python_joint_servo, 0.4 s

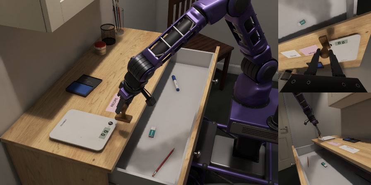R joints -43 28 3 95 -31 53 89, 474 324 261, 38 -18 -91, 42 91 0, 30. Torso joints 63. Camera 140 1075 964, 27 -75 -61, -94 -33 -1
arm.servo_j([-0.749, 0.497, 0.055, 1.651, -0.549, 0.920, 1.552])
arm.gripper.move(0.030)
torso.move(0.063)

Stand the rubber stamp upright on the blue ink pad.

arm.servo_j([-0.596, 0.594, 0.054, 1.458, -0.508, 0.940, 1.352])
arm.gripper.move(0.000)
